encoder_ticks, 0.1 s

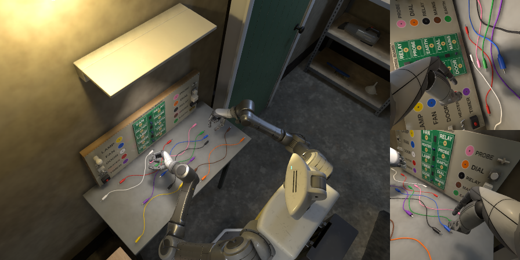R joints 17 42 -11 115 53 -66 23, 627 -271 125, 5 38 -92, 95 26 16, 9, tips 16 33 135, 17 68 136, 7 47 80, -11 43 71. L joints 33 23 -51 102 -21 -74 0, 697 129 125, 61 61 -50, -71 70 0, 12, tips 15 -31 134, 16 -70 135, 7 -47 81, -11 -44 72. Torso joints 808. Base. Camera 113 529 1492, 35 -43 -83, -72 -69 6
2241,2522,1922,3360,2657,1298,2306,9,16,33,135,17,68,136,7,47,80,-11,43,71,2421,2313,1468,3209,1810,1207,2044,12,15,-31,134,16,-70,135,7,-47,81,-11,-44,72,808,0,0,2048

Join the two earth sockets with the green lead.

2236,2503,1941,3333,2699,1296,2347,9,16,32,135,17,69,135,7,47,80,-11,43,72,2441,2277,1452,3154,1790,1200,2070,12,15,-31,134,16,-71,135,6,-47,81,-11,-43,72,809,0,0,2048
